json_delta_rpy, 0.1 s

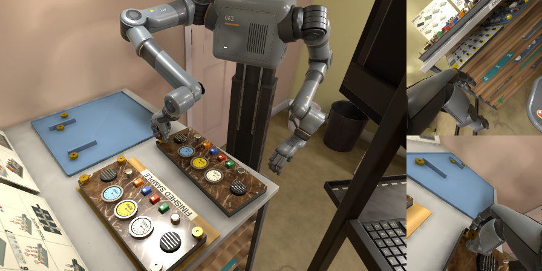R 486 -167 930, 0 1 -100, -44 -90 -1, 23, tips 16 27 124, 25 67 125, 6 65 125, -13 40 67. L 252 251 782, 0 0 -100, -87 50 0, 80, tips 17 2 123, 28 -94 124, 6 -95 125, -17 -96 121. Base. Camera 1131 313 1533, -72 -35 -60, -44 90 1

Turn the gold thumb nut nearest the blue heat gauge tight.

{"right": {"grip": 0.05, "thumb": {"thumb_x": 1.9, "thumb_y": 12.6, "thumb_z": -4.8}, "index": {"index_x": -0.2, "index_y": -6.7, "index_z": -1.9}, "middle": {"middle_x": 0.0, "middle_y": -5.8, "middle_z": -2.2}, "ring": {"ring_x": 0.0, "ring_y": 0.0, "ring_z": -1.0}}, "left": {"grip": 0.84}}
